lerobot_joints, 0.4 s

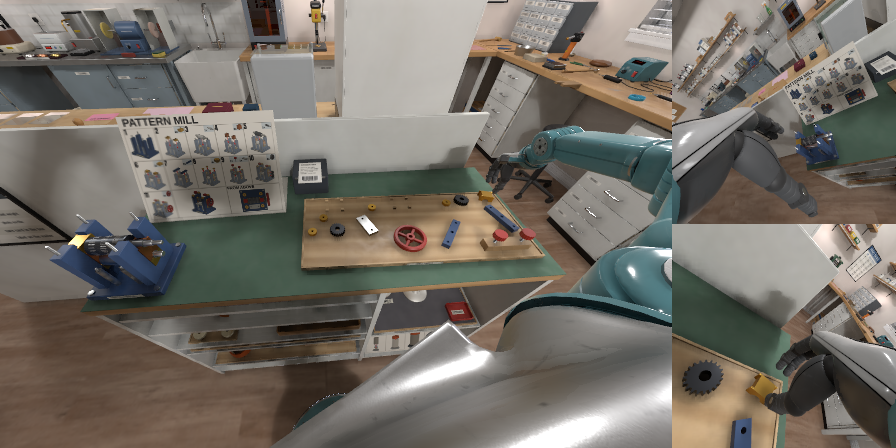R joints 86 91 -102 61 90 -35 19, 376 -768 932, 0 0 -100, 72 -69 0, 38, tips 15 20 124, 24 73 126, 7 74 126. L joints 120 48 -57 109 89 -115 59, 413 230 1322, 0 0 -100, -100 0 0, 96, tips 15 12 123, 21 -106 124, 4 -106 125. Torso joints 327. Base. Head -30 48. Camera 130 -39 1381, 58 -34 -74, -50 -87 0
{"right_j1.pos": 85.8, "right_j2.pos": 90.8, "right_j3.pos": -102.4, "right_j4.pos": 60.6, "right_j5.pos": 89.6, "right_j6.pos": -34.5, "right_j7.pos": 19.5, "right_grip.pos": 40, "right_thumb_x.pos": 14.6, "right_thumb_y.pos": 20.3, "right_thumb_z.pos": 124.3, "right_index_x.pos": 23.9, "right_index_y.pos": 73.5, "right_index_z.pos": 125.7, "right_middle_x.pos": 6.7, "right_middle_y.pos": 73.5, "right_middle_z.pos": 125.5, "left_j1.pos": 120.4, "left_j2.pos": 47.5, "left_j3.pos": -56.9, "left_j4.pos": 109.2, "left_j5.pos": 89.2, "left_j6.pos": -115.0, "left_j7.pos": 59.0, "left_grip.pos": 100, "left_thumb_x.pos": 15.2, "left_thumb_y.pos": 12.0, "left_thumb_z.pos": 123.1, "left_index_x.pos": 21.2, "left_index_y.pos": -105.7, "left_index_z.pos": 124.2, "left_middle_x.pos": 4.1, "left_middle_y.pos": -106.2, "left_middle_z.pos": 125.3, "t1.pos": 327.1, "forward.pos": 0.0, "left.pos": 0.0, "turn_left.pos": 0.0, "pan.pos": -30.0, "tilt.pos": 47.9}

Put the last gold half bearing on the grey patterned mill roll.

{"right_j1.pos": 80.9, "right_j2.pos": 87.3, "right_j3.pos": -105.5, "right_j4.pos": 56.8, "right_j5.pos": 95.4, "right_j6.pos": -28.1, "right_j7.pos": 18.3, "right_grip.pos": 40, "right_thumb_x.pos": 14.8, "right_thumb_y.pos": 20.6, "right_thumb_z.pos": 124.3, "right_index_x.pos": 24.1, "right_index_y.pos": 72.9, "right_index_z.pos": 125.6, "right_middle_x.pos": 6.7, "right_middle_y.pos": 73.6, "right_middle_z.pos": 125.5, "left_j1.pos": 120.4, "left_j2.pos": 47.6, "left_j3.pos": -56.9, "left_j4.pos": 109.2, "left_j5.pos": 89.2, "left_j6.pos": -115.0, "left_j7.pos": 59.0, "left_grip.pos": 100, "left_thumb_x.pos": 15.2, "left_thumb_y.pos": 12.0, "left_thumb_z.pos": 123.1, "left_index_x.pos": 21.2, "left_index_y.pos": -105.7, "left_index_z.pos": 124.2, "left_middle_x.pos": 4.1, "left_middle_y.pos": -106.2, "left_middle_z.pos": 125.3, "t1.pos": 327.1, "forward.pos": 0.0, "left.pos": 0.0, "turn_left.pos": 0.0, "pan.pos": -30.0, "tilt.pos": 47.9}
